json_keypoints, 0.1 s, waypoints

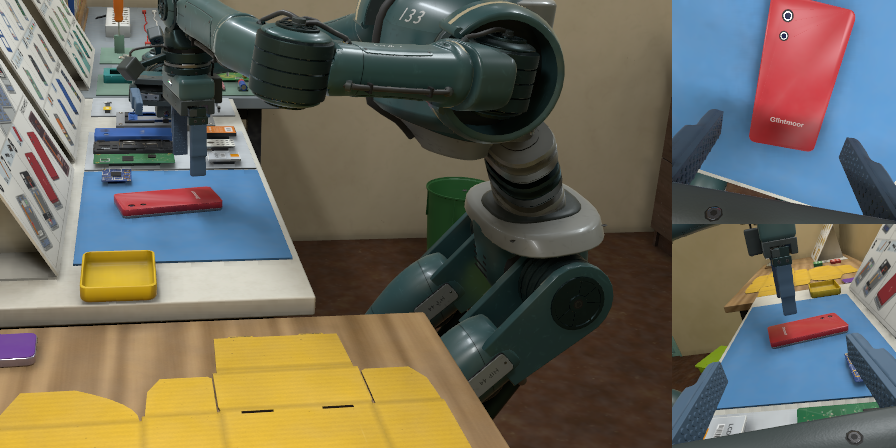R 444 -158 88, -7 99 -9, 100 7 6, 96. L 432 64 74, -1 0 -100, 18 -98 0, 94. Base. Camera 507 1454 487, -19 -92 -34, -98 19 5
{"right": {"points": [452.3, -277.0, 98.9, 386.5, -162.0, 84.7, 502.0, -153.6, 91.8]}, "left": {"points": [432.9, 64.5, 193.7, 442.0, 8.0, 73.8, 421.3, 120.1, 73.6]}, "base": [0.0, 0.0, 0.000]}

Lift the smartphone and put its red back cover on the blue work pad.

{"right": {"points": [446.0, -280.1, 90.7, 387.9, -160.1, 88.1, 503.9, -160.1, 88.4]}, "left": {"points": [434.7, 59.1, 190.9, 444.1, 3.0, 70.9, 423.0, 115.0, 71.0]}, "base": [-0.1, -0.1, 0.000]}
